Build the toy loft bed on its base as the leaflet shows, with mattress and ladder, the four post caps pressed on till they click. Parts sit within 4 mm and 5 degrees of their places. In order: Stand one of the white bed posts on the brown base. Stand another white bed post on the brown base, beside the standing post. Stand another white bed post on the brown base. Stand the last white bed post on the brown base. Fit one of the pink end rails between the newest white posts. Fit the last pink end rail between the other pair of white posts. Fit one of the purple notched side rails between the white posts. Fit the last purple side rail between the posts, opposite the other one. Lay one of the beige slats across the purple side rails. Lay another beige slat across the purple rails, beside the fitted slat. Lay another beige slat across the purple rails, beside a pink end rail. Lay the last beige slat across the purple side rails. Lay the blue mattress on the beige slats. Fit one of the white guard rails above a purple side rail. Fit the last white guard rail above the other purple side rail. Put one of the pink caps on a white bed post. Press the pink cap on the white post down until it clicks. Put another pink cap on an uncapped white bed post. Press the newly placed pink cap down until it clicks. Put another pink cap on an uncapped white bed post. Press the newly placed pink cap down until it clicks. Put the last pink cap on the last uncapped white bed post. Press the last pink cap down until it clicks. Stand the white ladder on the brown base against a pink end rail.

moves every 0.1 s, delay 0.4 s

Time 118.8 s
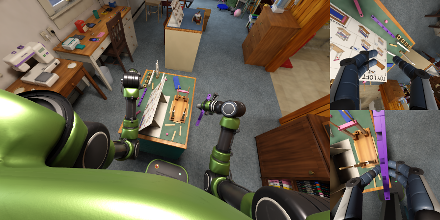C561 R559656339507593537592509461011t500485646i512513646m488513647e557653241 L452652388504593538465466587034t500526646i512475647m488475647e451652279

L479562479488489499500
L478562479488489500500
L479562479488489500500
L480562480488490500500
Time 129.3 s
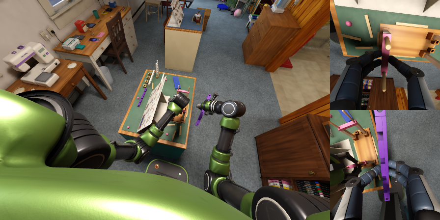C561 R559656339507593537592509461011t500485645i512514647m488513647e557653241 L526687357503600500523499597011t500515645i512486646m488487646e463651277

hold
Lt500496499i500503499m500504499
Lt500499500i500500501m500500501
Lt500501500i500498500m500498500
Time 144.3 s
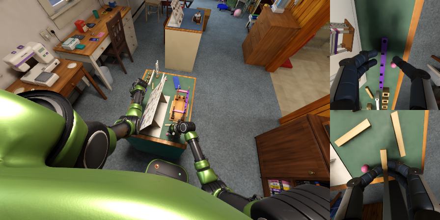C561 R516719320501600500593499463007t500487645i512512646m488512647e554654230 L438713398500600500404500528034t500526645i512475646m488475646e451642307

hold
hold
hold
hold
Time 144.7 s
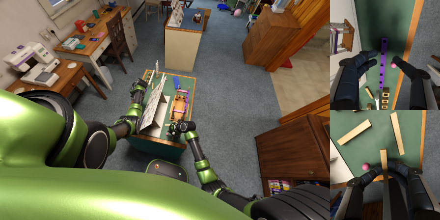C561 R516717319501600499593499463007t500487645i512512646m488512647e554654230 L438713398500600501404500528034t500526645i512475646m488475646e451642307

R500500500
hold
hold
R500500499t500508497i500493497m500492496
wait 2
R500491499501497500500 L500498493
R500483500503493500500 L500498488500499500500
R500479500506487500500 L500498488
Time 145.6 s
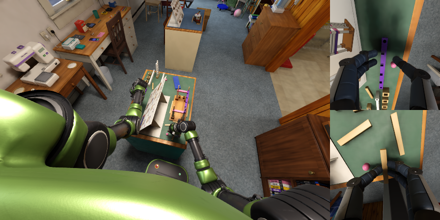C561 R516718319501600499593499463007t500487645i512512646m488512647e554654230 L438713398500600500404500528034t500526645i512475646m488475646e451642307

R502480499508482501500
R503484498511475500500
R505487497514470499500 L501499498
R505489498517464497500
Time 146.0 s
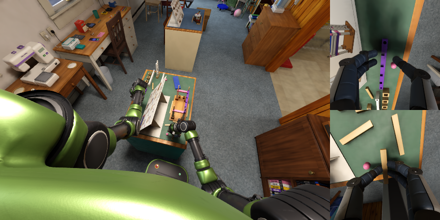C561 R516715319501600500594499466007t500487645i512512646m488511646e554654230 L438713396500600500404500527034t500526645i512475646m488475646e451643305

R506489498519460495500
R506489497521457492500
R507489497522456490500
R507489497523456487500
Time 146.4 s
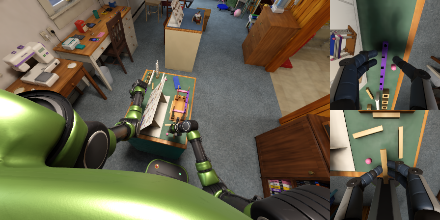C561 R517710320499599512600502492007t500487645i512512646m488511646e555654227 L438713395500600500404500527034t500526645i512475646m488475646e451644304

R507489498523457484500
R506489498524459481500
R506490497524461479500
R506490497525463477500
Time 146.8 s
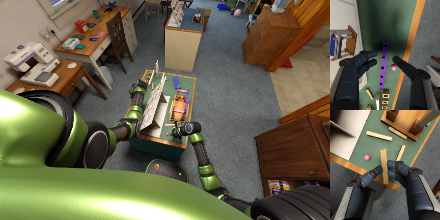C561 R519706320496594535592490538007t500487645i512512646m488511646e556654223 L438713394500600500404500527034t500526645i512475646m488475646e451644304

R506490497524465476500
R505491498523469476500
R505492498520474477500
R504493498517480480500
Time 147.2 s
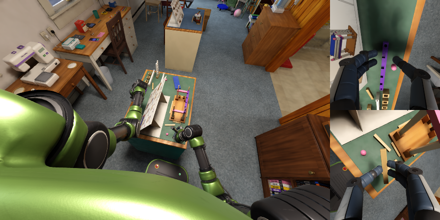C561 R521702320491582556559459569007t500487645i512512646m488511646e558653217 L438713394500600500404500527034t500526645i512475646m488475646e451644304

R503494499515484483500
R502495499511488487500
R502496499508492490500
R502497498505496494500
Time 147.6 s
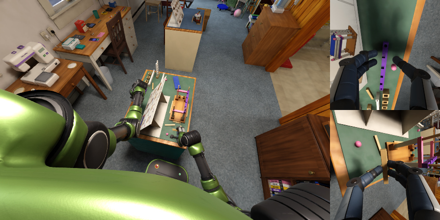C561 R523699320487567573516429569007t500487645i512512646m488511646e561652210 L438713395500600500404500527034t500526645i512475646m488475646e451644304

R501499499
hold
R500500499
hold
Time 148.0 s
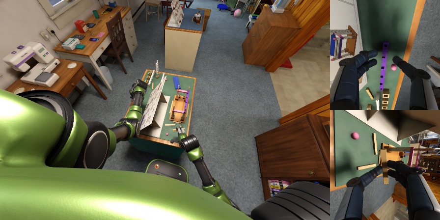C561 R524697320486559580493419558007t500487645i512512646m488511646e564651206 L438713395500600500404500527034t500526645i512475646m488475646e451644304

hold
L500508499t500496500i500504500m500504500
L500517498
L500523498t500500501i500499500m500499500
L500525498499500500500t500497500i500502500m500502500
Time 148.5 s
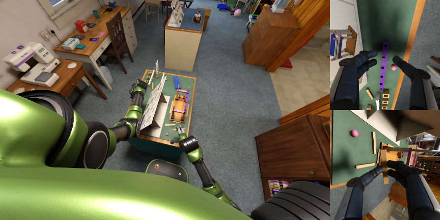C561 R524697320486557581490418556007t500487645i512512646m488511646e565651206 L438713395500600500404500527034t500526645i512475646m488475646e451644304

L500523499t500499500
L500520499t500496499i500502500
L500512499t500499500
Lt500497499i500501500m500502500
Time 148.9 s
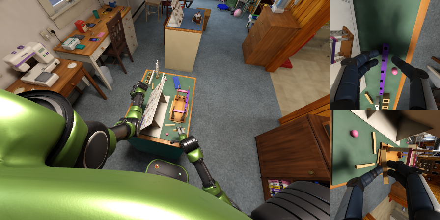C561 R524697320486557581490418556007t500487645i512512646m488511646e565651206 L438719394500600500404500527029t500523646i512477646m488477646e451643305

Lt500501500i500500501m500500501
hold
Lt500502501
hold
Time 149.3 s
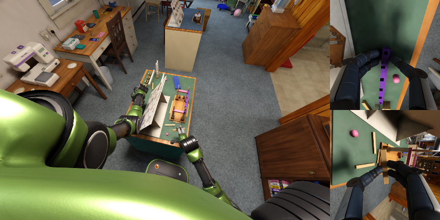C561 R524697320486557581490418556007t500487645i512512646m488511646e565651206 L438725394500600499404501527024t500521645i512479646m488479646e451642308

Lt500496501i500506500m500506500
Lt500495500
Lt500494500i500506500m500506500
Lt500494500i500506500m500506500
Lt500494500i500506500m500506500
Lt500498499i500502499m500503499
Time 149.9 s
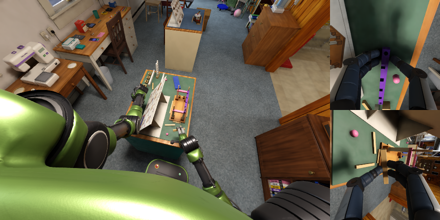C561 R524697320486557581490418556007t500487645i512512646m488511646e565651206 L438725394500600499404500527021t500520646i512482647m488482647e451642308

Lt500494497i500504497m500505497
Lt500490495i500507496m500507496
L500495499t500489496i500508497m500508497
L500486499501500499500m500508497
L500478498t500491496
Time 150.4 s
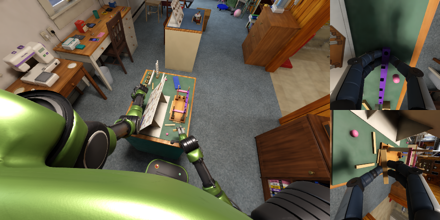C561 R524697320486557581490418556007t500487645i512512646m488511646e565651206 L438725394500600499404500527013t500516647i512486648m488486648e451642308

L500475498
L500478499
hold
L500494499
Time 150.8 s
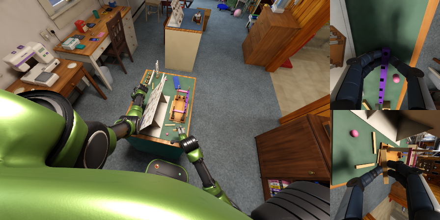C561 R524697320486557581490418556007t500487645i512512646m488511646e565651206 L438725394500600499404500527011t500515645i512486646m488486647e451642307

hold
hold
hold
hold
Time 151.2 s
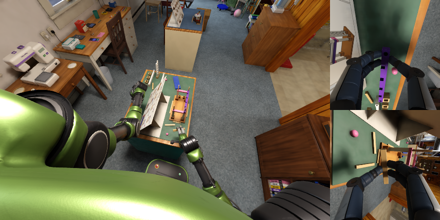C561 R524697320486557581490418556007t500487645i512512646m488511646e565651206 L438717394501600500404501527011t500515645i512486646m488486647e451643305

hold
L502488498
L504475496501502500500
L510460489503504499500
L515450482504506499500
L521444475505507499500
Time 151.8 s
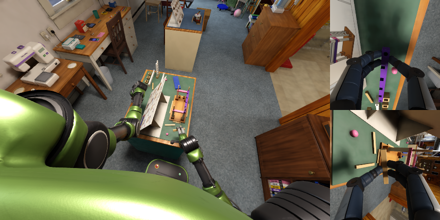C561 R524697320486557581490418556007t500487645i512512646m488511646e565651206 L438717394501600500404501527011t500515645i512486646m488486647e451643305

L524441472505508499500
L526442469505510498500
L526443468506512498500
L526444467506515498500
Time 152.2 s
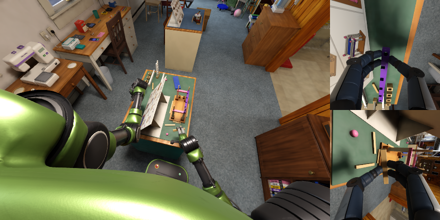C561 R524697320486557581490418556007t500487645i512512646m488511646e565651206 L442703390502600503405501531011t500515645i512486646m488486647e451646298

L526444467507517499500
L527444466507519499500
L527445465508520500500
L527446464508522501500
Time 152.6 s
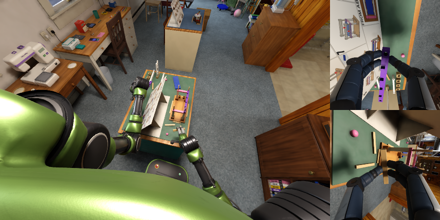C561 R524697320486557581490418556007t500487645i512512646m488511646e565651206 L450684381504599510409500542011t500515645i512486646m488486647e452650287

L527448463509524501500
L525453465509524502500
L522460468509522503500
L518469474507518503500
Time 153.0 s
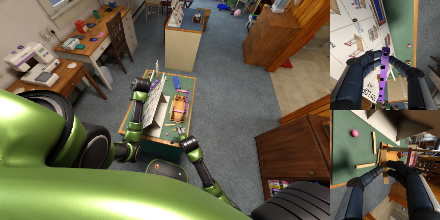C561 R524697320486557581490418556007t500487645i512512646m488511646e565651206 L459665370507598518421495561011t500515645i512486646m488486647e452653277

L513478481505513502500
L507487488503508501500
hold
hold
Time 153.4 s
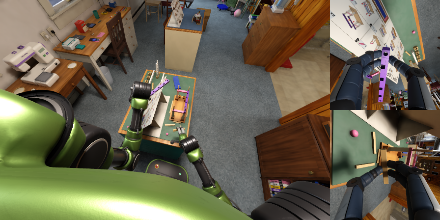C560 R524697320486557581490418556007t500487645i512512646m488511646e565651206 L468650359510596526440485579011t500515645i512486646m488486647e451654269

hold
hold
hold
Lt500492497m500509496
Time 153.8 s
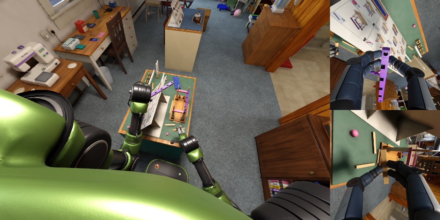C560 R524697320486557581490418556007t500487645i512512646m488511646e565651206 L470646356511595528448482583011t500515645i512486646m488486647e451654266

L499500499
hold
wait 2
B500499500
B499495503
